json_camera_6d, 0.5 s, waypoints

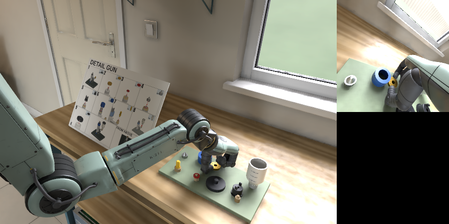R 160 187 811, 2 86 52, 84 -29 46, 14, tips 22 32 128, 23 78 131, 8 53 82, -13 49 73. Camera 565, 2 -87 -49
{"arm": {"position": [0.160, 0.187, 0.811], "rotation": [-0.540, -0.425, 0.726, 0.841, -0.292, 0.455], "gripper": 0.014, "thumb": [0.022, 0.032, 0.128], "index": [0.023, 0.078, 0.131], "middle": [0.008, 0.053, 0.082], "ring": [-0.013, 0.049, 0.073]}}

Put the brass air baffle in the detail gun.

{"arm": {"position": [0.160, 0.156, 0.798], "rotation": [-0.548, -0.419, 0.724, 0.834, -0.340, 0.435], "gripper": 0.000, "thumb": [0.023, 0.044, 0.124], "index": [0.025, 0.065, 0.124], "middle": [0.008, 0.054, 0.076], "ring": [-0.014, 0.050, 0.068]}}
